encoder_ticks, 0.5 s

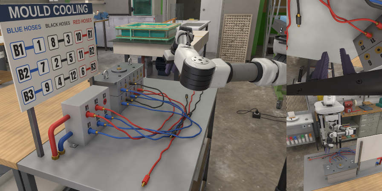R joints -44 92 77 119 -83 -75 -31, 720 -190 163, 35 -35 -87, 72 69 1, 26. Torso joints 586. Base. Camera 424 891 489, 35 -85 -38, -93 -38 -2
1553,3094,2922,3399,1105,1194,1700,26,586,0,0,2048

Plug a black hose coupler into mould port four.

1567,3025,2974,3474,1094,1243,1880,26,586,0,0,2048
